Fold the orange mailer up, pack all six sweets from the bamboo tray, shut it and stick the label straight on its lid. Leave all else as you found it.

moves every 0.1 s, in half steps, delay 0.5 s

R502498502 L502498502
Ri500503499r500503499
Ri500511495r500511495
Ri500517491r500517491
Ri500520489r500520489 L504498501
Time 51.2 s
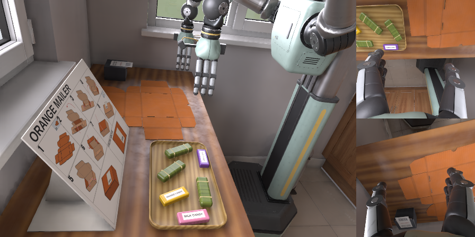C531 R519595540501600500498500400126t500425645i523574647m500574647r477574647e557507600 L531577437501600500502500600126t500576645i523426647m500426647r477426647e594472408

hold
Ri500513491r500513491
Ri500507494r500507494
hold
Ri500504496r500504496
R498496502501500506500t500504500m500496500 L496494501501500506500t500496500i500504500m500504500r500504500e500508492
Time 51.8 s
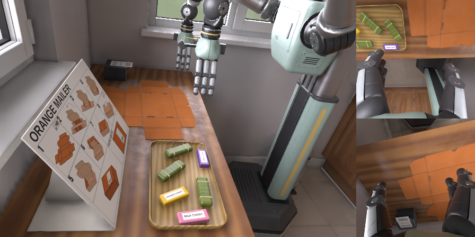C531 R519595540501600500498500400126t500425645i523595636m500574647r477595636e557507600 L531577437501600500502500600126t500576645i523426647m500426647r477426647e594472408

R489490502501500516500t500507500m500493500e507478503 L487490502501500516500t500493500i500508500m500508500r500508500e507518473
R482486501499500524500t500510500m500490500e513462505 L484486501499500524500t500490500i500510500m500510500r500510500e513526462
R477484502501500529500t500511500m500490500e515462505 L480484500501500529500t500489500i500510500m500510500r500510500e516530458
R483488503499500524500t500510500m500489500e512474502 L483486503500500522500t500490500i500510500m500510500r500510500e512526470
R494494501t500508500m500489500 L493492503500500510500t500492500i500511500m500511500r500511500e502512490
R499498504500500502500t500506499m500489499 Lt500494500i500511500m500511500r500511500
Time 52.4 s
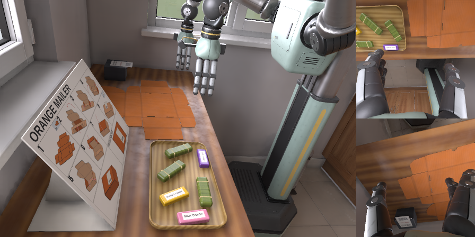C531 R518595540497600500498500400126t500426645i523599633m500571647r477599633e558504600 L529576437497600500502500600126t500574645i523428647m500428647r477428647e595473404

Rt500506499m500489499 Lt500494500i500510500m500510500r500510500
Rt500506500m500489500 Lt500494500i500504500m500504500r500504500
Rt500507500m500489500 L504498501t500493499i500503500m500503500r500503500
Rt500508500m500488500 Lt500500499
R506496501t500509500m500488500 L506496501i500501500m500501500r500501500
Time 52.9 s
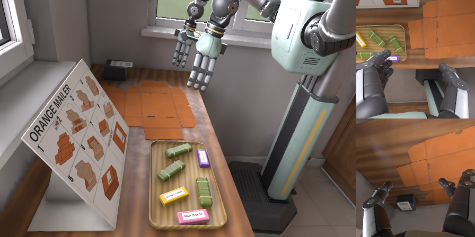C531 R513592540480598500498500400098t500440646i523599633m500555647r477599633e561498601 L525573437480598500502500600098t500560646i523444647m500444647r477444647e599478398

Rt500509500m500488500 Lt500500499i500501500m500501500r500501500
Rt500509500m500495500 Lt500495500
Rt500509500m500495500 Lt500489500i500504500m500504500r500504500
Rt500509500m500496500 Lt500480500i500510500m500510500r500510500
Rt500510500 Lt500499500i500500499m500500499r500500499
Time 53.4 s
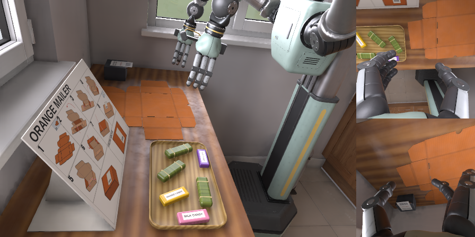C531 R513592540480598500498500400073t500448645i523599633m500539646r477599633e561498602 L525573437480598500502500600085t500554645i523451647m500451647r477451647e599478398

Rt500511500 Lt500503500i500497500m500497500r500497500
R502492502t500504499i500504497m500493499r500504497e498494498 L504490503e495492503
R502478502m500499500e498480498 L504476503i500497500m500497500r500497500e495478503
R504464503t500502499m500501500e498468498 L502464502e493466503
R504460501t500504499m500497499e498464498 L502460502e493460503
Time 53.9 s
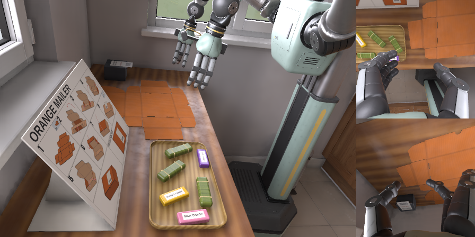C531 R513592540480598500498500400052t500460645i523599633m500529647r477599633e561498602 L525573437480598500502500600069t500544645i523457647m500457647r477457647e599478397

R504468501t500513497i500498502m500484495r500498502e496470497 L504466501e493468503
R502482502t500501500i500501499m500502500r500501499 L504480501e495482503
Rt500501501
hold
Rm500505501
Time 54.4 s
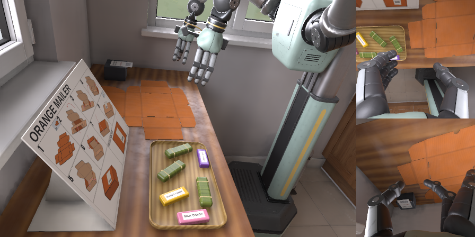C531 R513586540480598500498500400042t500467645i523602630m500527646r477602630e561491602 L525568438480598500502500600080t500549645i523452647m500452647r477452647e599471398

hold
hold
L502498502 B497505501
B492516502
B486530502
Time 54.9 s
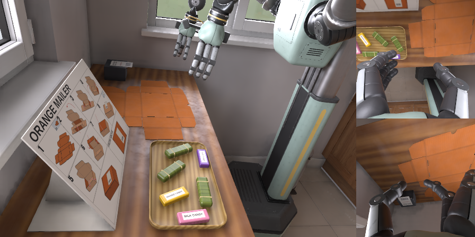C531 R513583540480598500498500400039t500471645i523601631m500527646r477601631e561489602 L525565437480598500502500600080t500549645i523452647m500452647r477452647e599469398

B481541503
B477549505
B474553506
B474552505
B478546504
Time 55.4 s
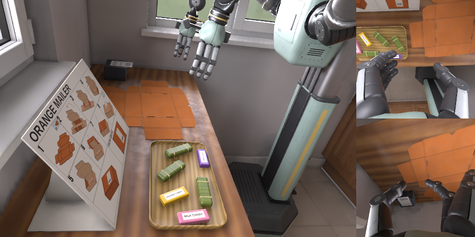C531 R515584536480598499499499400040t500471645i523601631m500528646r477601631e564489595 L527564434480598500502501600080t500549645i523452647m500452647r477452647e603469391

B482539504
R498502510 B486529503
B493515501
hold
hold
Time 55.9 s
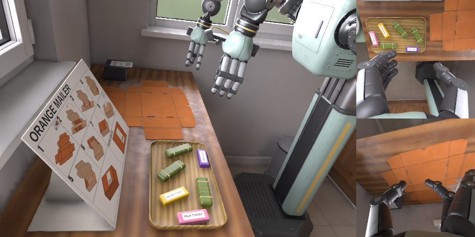C531 R528583504480598500500500400040t500471645i523601631m500528646r477601631e575489566 L542565402480598500500500600080t500549645i523452647m500452647r477452647e618469362

hold
hold
hold
hold
hold
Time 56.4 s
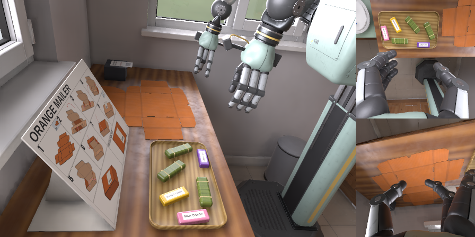C531 R532583494480598500501500400040t500471645i523601631m500528646r477601631e578490558 L547564392480598500499500600080t500549645i523452647m500452647r477452647e621469355

hold
hold
hold
E492498
E470494
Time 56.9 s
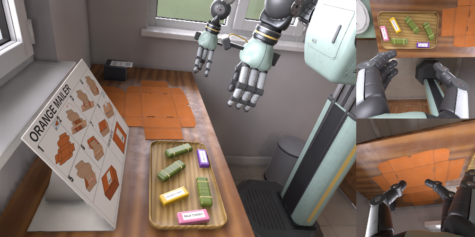C531 R533583493480598500501500400040t500471645i523601631m500528646r477601631e578489557 L547564392480598500499500600080t500549645i523452647m500452647r477452647e622469354

E445490
E432488
E442489
hold
hold
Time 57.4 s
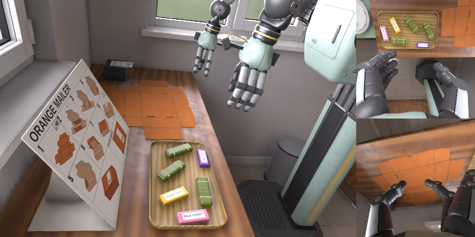C531 R532583494480598500501500400040t500471645i523601631m500528646r477601631e578489557 L547564392480598500499500600080t500549645i523452647m500452647r477452647e622469354

hold
hold
hold
hold
hold
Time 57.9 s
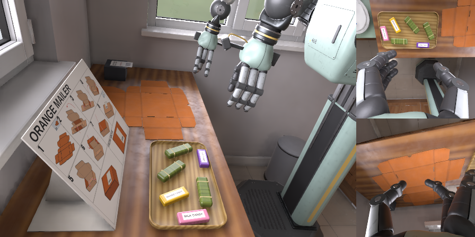C531 R532583494480598500501500400040t500471645i523601631m500528646r477601631e578489557 L547564392480598500499500600080t500549645i523452647m500452647r477452647e622469354

hold
L502496498500498500500
L501494492500494502500
L501492484502492504500
L500492476504488504500
L499490468504484506500e517504488
L499488464505480508500e523502488
L501488460507478507500e527508484
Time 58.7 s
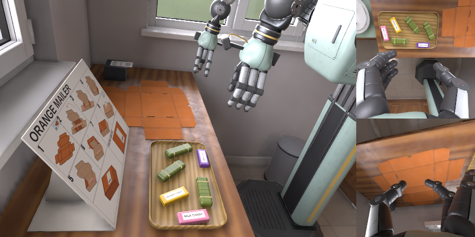C531 R532583494480598500501500400040t500471645i523601631m500528646r477601631e578489557 L547564391479598500497500600080t500549645i523452647m500452647r477452647e622469354

L502488454509476507500e528512479
L502490448509472507500e532516475
L503492446511470509500e534520475
L505494443513468509500e538526473
L507496443515466509500e540532470
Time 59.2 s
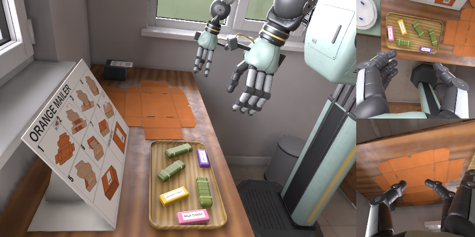C531 R532583494480598500501500400040t500471645i523601631m500528646r477601631e578489557 L546562382474597501482494598080t500549645i523452647m500452647r477452647e630471349

L509504447517464509500e538536471
L508510451519464508500e538542471
L506516455521464508500e534548471
L507522461525464508500e532554473
L505528469527464506500
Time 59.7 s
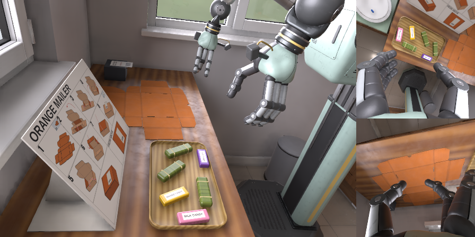C531 R532583494480598500501500400040t500471645i523601631m500528646r477601631e578489557 L546560366466594504455480587080t500549645i523452647m500452647r477452647e641478341

L502536480526464504500
L497540492528466504500
L490546505530470503500e504578482
L486546519530474501500e497582484
L479550536532474499500e481588490
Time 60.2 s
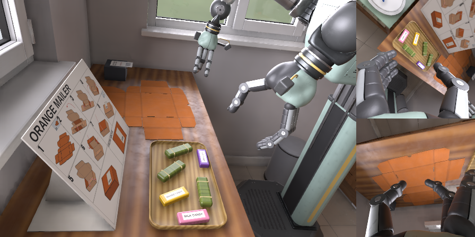C531 R532583494480598500501500400040t500471645i523601631m500528646r477601631e578489557 L547566355457589511431459560080t500549645i523452647m500452647r477452647e652493332

L472548551532478499500e469584495
L466546567532482497500e462584499
L461540580530484495500e450580506
L456532592526488496500e441570513
L455524604524492496500e431556518
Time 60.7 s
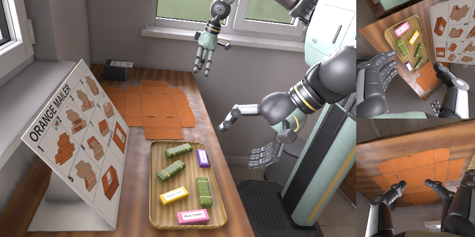C531 R532583494480598500501500400040t500471645i523601631m500528646r477601631e578489557 L543579358451584524420446525080t500549645i523452647m500452646r477452646e652514328

L455518610522494494500e424550525
L454510620519496492500e414542531
L458504624515498493500e413528536
L462498624509502493500e411512540
L471496625505506494500e411502544
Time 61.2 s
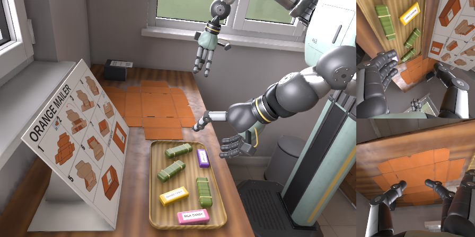C531 R532583494480598500501500400040t500471645i523601631m500528646r477601631e578489557 L531589381450577539416446499080t500549645i523452646m500452646r477452646e638533330

L478492622501506494500e414492548
L488492617495508494500e416482551
L495494611490510497500e415466558
L503496602486512497500e421462561
L506498588482512498500e427452562
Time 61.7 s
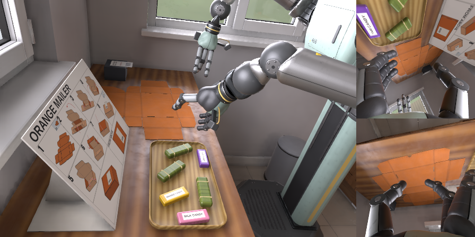C531 R532583494480598500501500400040t500471645i523601631m500528646r477601631e578489557 L519591415456575549412453493080t500549645i523452646m500452646r477452646e615539340

L509498576478512500500e433448566
L507496560474510502500e440442567
Re498504498 L506496546472508504500e450438567
L503496530472506506500e459440564
L498490518471504509500e465436565
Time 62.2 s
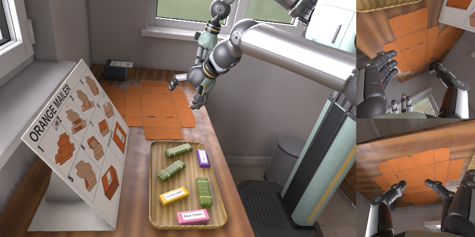C531 R532583494480598500501500400040t500471645i523601631m500528646r477601631e578489557 L518591443464582544410457506080t500549645i523452646m500452646r477452646e593529355

L497490508471504509500e473438563
L492486501473502510500e481438558
L489484493475500510500e487444553
L487480489475500512500e491448553
L487478485477498512500e494452549
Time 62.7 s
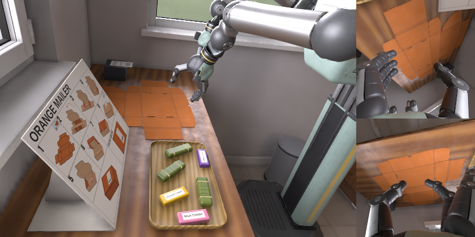C531 R532583494480598500501500400040t500471645i523601631m500528646r477601631e578489557 L518590453461590522414457525080t500549645i523452646m500452646r477452646e581513372

L484476481479498512500e498458542
L486476481481498512500e499464538
L488478483483498510500e501470534
L489480487487498509500e501474530
L491482487489498507500e502480524
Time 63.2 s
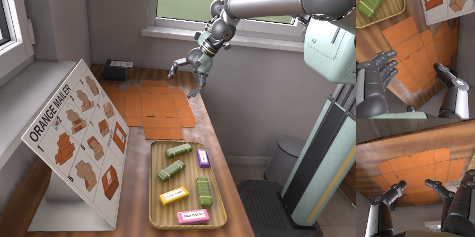C531 R532583494480598500501500400040t500471645i523601631m500528646r477601631e578489557 L514586451453588503418455535080t500549645i523452646m500452646r477452646e578497386

L495484490492498505500e502486518
L497490492494498504500e501492512
hold
hold
L502498500
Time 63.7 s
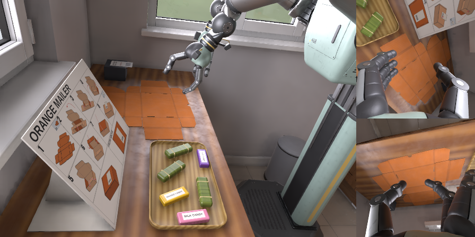C531 R532583494480598500501500400040t500471645i523601631m500528646r477601631e578489557 L510580446445583490421453540080t500549645i523452647m500452646r477452646e579488393

hold
L502498500
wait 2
R458510528495504508500 L457518496
R412524556489506515500 L415536491
R392532570487508517500e502538542 L397546491
R390532570487508517500e501536534 L397546495500502500500
R397526565487508517500e500538528 L403542492e473572540
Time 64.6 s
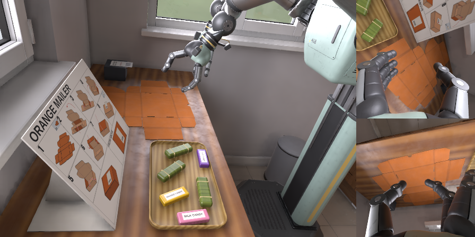C531 R532583494480598500501500400040t500471645i523601631m500528646r477601631e578489557 L509579445444582487422453541080t500549645i523452646m500452646r477452646e579487395

R397526567488508519500e498544524 L409546490
R397526565488508519500e495548516 L425556488
R395528567488508519500e493550507 L439566493e488588549
R397528565488508519500 L466574497e493586537
R397532563490508519500 L490578497
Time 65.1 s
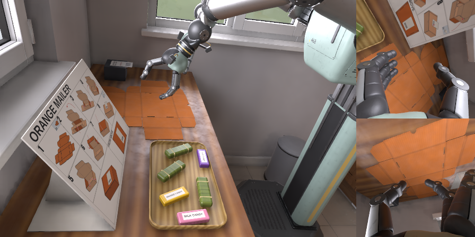C531 R507590509468594492495490401040t500471645i523601631m500528646r477601631e579499567 L485590443445582487421454541080t500549645i523452646m500452646r477452646e572501404

R406540556490506519500 L502548498
R424554547491506517500 L504514498
R452574530495504510500
R483582510
R498554500498500504500
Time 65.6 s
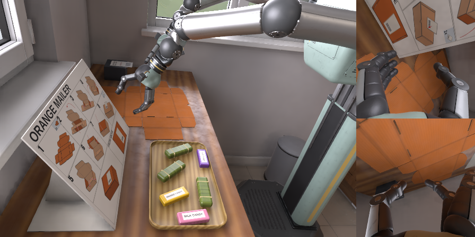C531 R478598526452586485490478403039t500471645i523601631m500528646r477601631e577512568 L469607441445582488422454541080t500549645i523452646m500452646r477452646e569521414

hold
R504498500
hold
hold
hold
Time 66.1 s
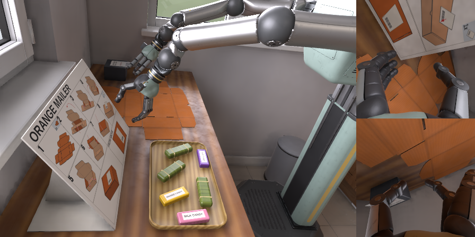C531 R463617535445581482489472405039t500471645i523601631m500528646r477601631e574528562 L469612441444582488422453542080t500549645i523452646m500452646r477452646e569522414

R504498496 L504500498
R503498494
L504498496
hold
L504498498
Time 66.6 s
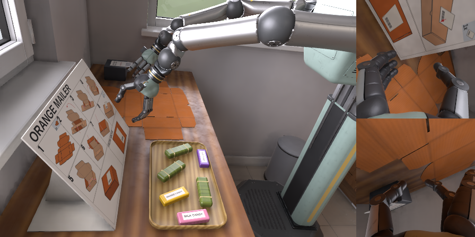C531 R463617535443580482490471405040t500471645i523601631m500528646r477601631e574529562 L469612441444582488422453541080t500549645i523452646m500452646r477452646e569522415

hold
R504502500 L504502498
R504516504 L504514496
R504526504 L503524494
R506530505502500500500 L503528494
R506530505 L501526494
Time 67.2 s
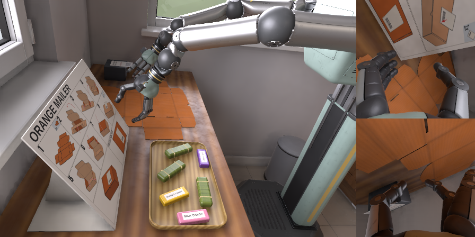C531 R463618535443580482490471405040t500471645i523601631m500528646r477601631e574529562 L469612441444582488422453542080t500549645i523452646m500452646r477452646e569523414

R506528503500502500500 L504526496
R506522501 L504520496
R504508502
hold
hold
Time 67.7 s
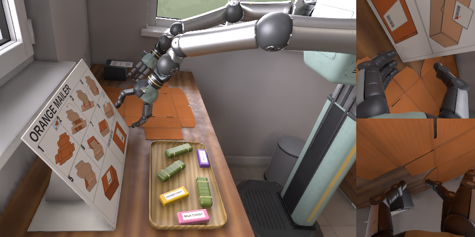C531 R463625536444581482490472405040t500471645i523601631m500528646r477601631e573534560 L469618440444582488422453542080t500549645i523452646m500452646r477452646e569527415

L504498498
hold
hold
R504496500
hold
hold
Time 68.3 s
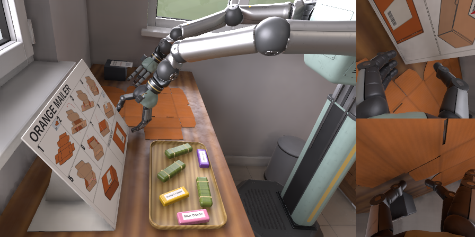C531 R463628537444581482489471405040t500471645i523601631m500528646r477601631e574536559 L469621440444582488422453541080t500549645i523452646m500452646r477452646e569529416

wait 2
R506498497 L504500500
R508500495 L506502503
R507500493 L506504503
R508500495 L506502503
R508500495 L506502501
R510502495 L508502503
R511502493 L508502503
R514502495t500499500 L510504505
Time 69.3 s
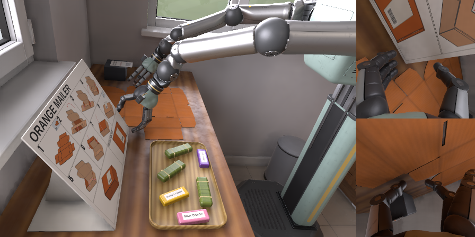C531 R464628536444581482489471405040t500471645i523601631m500528646r477601631e574536560 L469622441444582488422453542080t500549645i523452646m500452646r477452646e569530416

R514502497 L512504505
R516502497 L515502507
R516502497 L514500505r500496501
R520502496 L516500505r500495501
R524502500 L520502502r500494501
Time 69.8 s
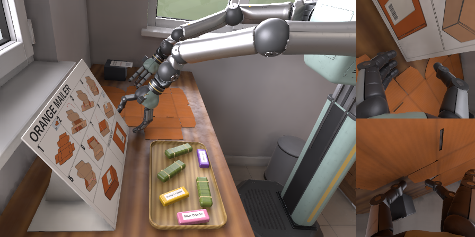C531 R466629535443580483489472405039t500471645i523601631m500528646r477601631e574536561 L470623442444582488422453542080t500549645i523452646m500452646r477454646e569530417

R530502501t500498501 L526502504500502500500
R536502503 L532502503r500492500
R542502502500502498500t500497501 L538504503
R551502504 L545504504500502500500r500490499
R557502505 L551504504
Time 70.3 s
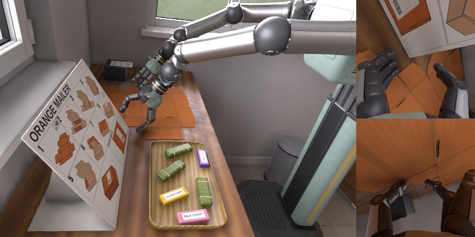C531 R469629535443580483489472405039t500472644i523601631m500528646r477601631e576534566 L473623443444582488422453541080t500549645i523452646m500452646r477456647e569528414

R563504505500502500500 L556504503500502500500r500489499
R567504504t500496500 L561504505r500488499
R569504504500502498500 L561504505500502500500
R571504506500502498500 L563506505500504500500r500488499
R569504506500502498500 L563506505
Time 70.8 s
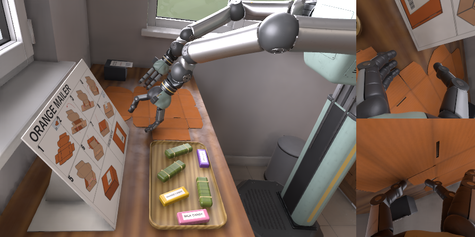C531 R481628536443581483488472405039t500471645i523601631m500528646r477601631e581531577 L483623445444582488423453543080t500549645i523452646m500452646r477456647e569524407

R569506506t500497501 L565506504500502498500r500487500
R567506504500502498500 L561504505500502498500
R567506504 L558504503r500486500
R561506505500502498500 L554506501500502500500
R555506505 L548506502r500487499
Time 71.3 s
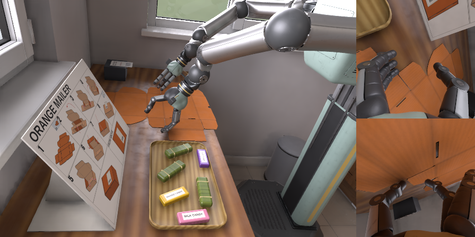C531 R498628537443581485486472405040t500470644i523601631m500528646r477601631e590530590 L499623446443581490424452544080t500549645i523452646m500452646r477455646e571521399

R549506504498502498500t500497501 L542506502500502500500
R542506502 L538506501
R534506503500502498500 L532506499r500486499
R526506502 L522506500
L514506499
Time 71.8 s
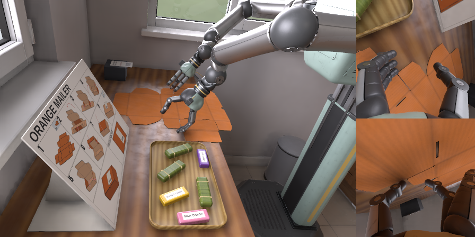C531 R515628539442581486484472405040t500470645i523601631m500528646r477601631e599530598 L514622448443582491425453546080t500549645i523452646m500452646r477453647e571520395

L508506499500502498500
Lr500486499
L504506498500500500500
R504504500500496496500t500496501 L508494501502498498500
R500502502497486488500 L515474511503494494500r500486499
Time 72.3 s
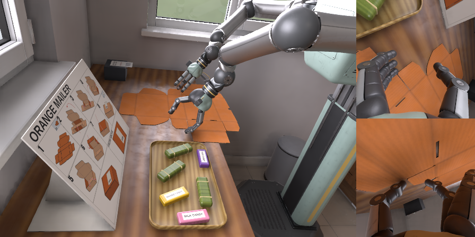C531 R521628539442581486483472406039t500471645i523601631m500528646r477601631e603530602 L519622448443582491425452546080t500549645i523452646m500452646r477453647e572520394

R498498504496478482500 L525466532507484485500
R497496506496476480500 L545484560512474471500r500501500
R495494506496478480500e489496493 L561504577515466463500r500510501e488510567
R492492505496478480500t500497501e474482480 L567510583517464460500r500512501e492500571
R492490503496476480500t500499500 L569510582519464462500
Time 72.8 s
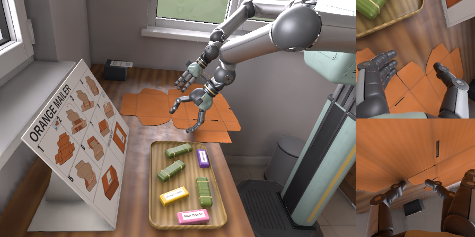C531 R521628539446583483487472405040t500471645i523601631m500528646r477601631e603529602 L521620449446583491423454544080t500549645i523452646m500452646r477442646e572519394

R490488501494476480500t500501500 L569512580519464460500r500505500e497510558
R490490501492478479500t500502499 L562518571515468463500e497510556
R486488503490480481500 L547526556512474473500e500522544
R482488504486482481500t500502499 L533528537508482481500
R476492502482486481500 L517516515
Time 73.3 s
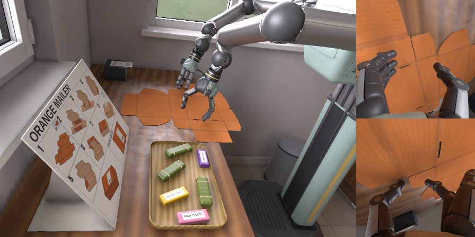C531 R519627541468590470503470405043t500468646i523601631m500528646r477601631e598525598 L537620469478597493403479512080t500549645i523452646m500452646r477450647e569520410

R472494502479490484500 L504504502
R470494503477494484500 L500498498502500500500
R476494502479498488500
R488494499
R500496500498500500500
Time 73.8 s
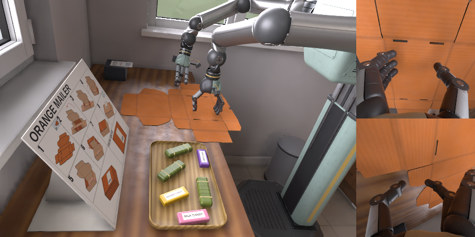C531 R514625541491589456513457411040t500470645i523601631m500528646r477601631e589524588 L548626483501600499400501490080t500550645i523452646m500452646r477452647e569525419

R504496498
hold
hold
hold
R502500498
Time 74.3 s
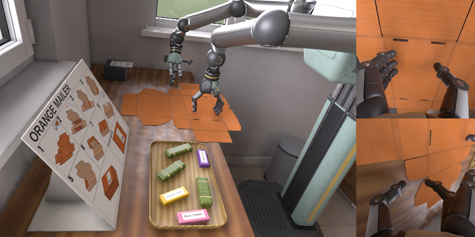C531 R509624542500583444512444418040t500470645i523601631m500528646r477601631e582528579 L548626483501600500400501490080t500550645i523452646m500452646r477452647e569525419

L502498498
hold
hold
R504498496500498500500 L502510498500498502500
R503500494500496500500 L504518498500496504500
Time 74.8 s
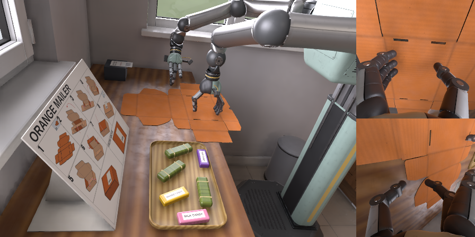C531 R509624542500583444512444418040t500470645i523601631m500528646r477601631e582528579 L548626483501600500400501490080t500550645i523452646m500452646r477452647e569525419

L506512499499496512500
R504498496 L508502499498498522500
R505496494 L510496499496500528500
R505496492 L510498499497500530500
R507498483 L508498499498500522500
R506498477 L506498499497500514500
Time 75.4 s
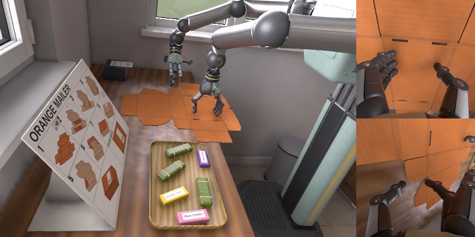C531 R509625541501583444513444418040t500470645i523601631m500528646r477601631e581528578 L548629483499600500401499488080t500550645i523452646m500452646r477452647e569526419

R508498473 L502500498
R506498473 L502500498500500502500
R504498482
hold
hold
